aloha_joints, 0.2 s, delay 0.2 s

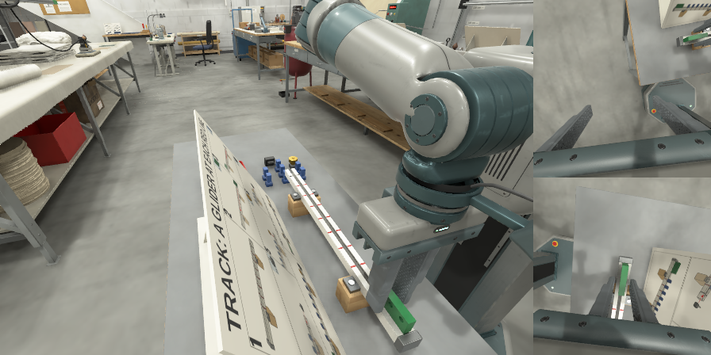R joints 113 -12 -100 82 -66 79 -3, 485 221 81, 0 0 -100, 100 5 0, 31. L joints 19 125 -2 118 128 -90 22, 348 494 239, 0 0 -100, 0 -100 0, 128. Torso joints 564. Base. Camera 686 381 416, -18 -82 -55, -97 23 -3
[0.326, 2.177, -0.032, 2.068, 2.232, -1.572, 0.385, 1.00, 1.970, -0.218, -1.751, 1.429, -1.145, 1.376, -0.053, 0.24, 0.564, 0.000, 0.000, 0.000]

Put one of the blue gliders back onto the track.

[0.326, 2.177, -0.033, 2.068, 2.232, -1.572, 0.385, 1.00, 1.985, 0.033, -1.767, 1.711, -1.178, 1.349, -0.030, 0.24, 0.564, 0.000, 0.000, 0.000]
